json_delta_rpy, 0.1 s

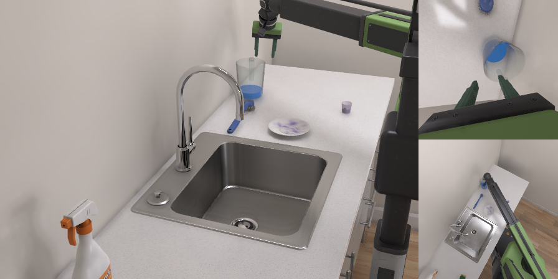R 624 769 1092, 38 16 -91, -27 96 6, 55. Camera -1402 166 1782, 82 35 -46, 38 -93 -2

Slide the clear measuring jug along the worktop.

{"arm": {"position": {"x": -0.1, "y": -0.1, "z": -2.4}}}
